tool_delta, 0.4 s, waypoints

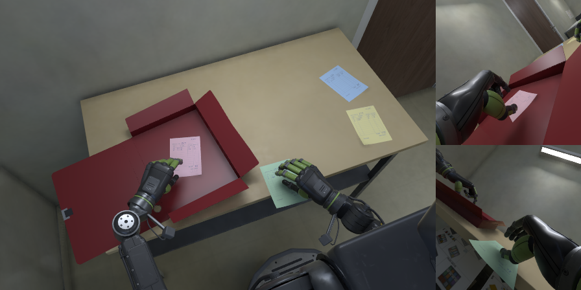R 158 874 393, -61 58 54, -45 -81 37, 27, tips 15 25 124, 21 67 125, 4 67 125, -12 68 122, -28 70 109. L -148 849 411, 30 72 63, -31 70 -65, 19, tips 15 -23 124, 15 -71 125, 6 -44 74, -10 -40 65, -21 -39 59. Base. Camera 904, -3 86 50, 100 4 0

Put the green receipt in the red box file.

R490517479500501500503t501498501i500500500m500500500r500500500l500500500 L560454468507503502499t500499500i500500500m500500501r500500501l500500500
